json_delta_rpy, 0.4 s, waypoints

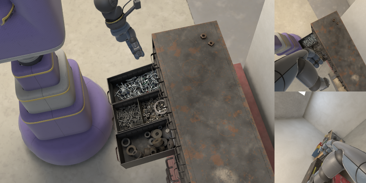R 497 -79 458, 4 99 9, 100 -4 -1, 83, tips 17 -11 104, 26 92 107, 7 92 107. L 401 463 546, 84 28 -47, 50 -4 87, 42, tips 17 -12 105, 26 -69 106, 7 -69 106. Camera 1098 398 1590, -47 3 -88, 19 98 -7

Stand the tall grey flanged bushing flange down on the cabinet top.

{"right": {"position": {"x": 0.0, "y": -0.1, "z": -0.1}, "rotation": {"roll": 0.0, "pitch": -0.1, "yaw": 0.0}}, "left": {"position": {"x": 9.4, "y": 20.6, "z": -52.6}, "rotation": {"roll": -21.7, "pitch": -5.4, "yaw": 19.1}, "grip": 0.52, "thumb": {"thumb_x": 0.1, "thumb_y": 1.0, "thumb_z": 0.0}, "index": {"index_x": 0.0, "index_y": -0.3, "index_z": 0.0}, "middle": {"middle_x": 0.0, "middle_y": 0.3, "middle_z": 0.4}}}
